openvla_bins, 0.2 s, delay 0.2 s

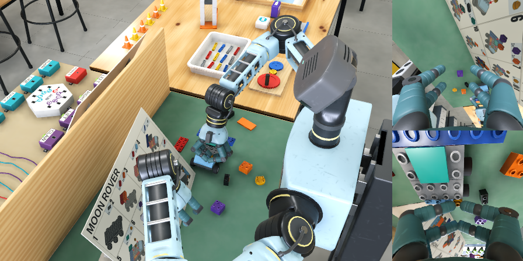R 42 99 1337, -12 88 45, 90 29 -32, 5, tips 19 -10 110, 19 11 110, -19 6 108, -19 -6 108. L -36 195 1051, 20 54 82, -75 -46 48, 43, tips 19 30 131, 19 -29 131, -19 -30 131, -19 30 131. Base. Camera 1973, -3 -71 -71

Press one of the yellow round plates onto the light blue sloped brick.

128 126 126 128 128 128 48 128 121 128 128 135 128 128 136 128 128 120 128 128 128 128 128 128 128 99 128 128 128 128 128 128 128 128 128 128 128 128 128 128 128
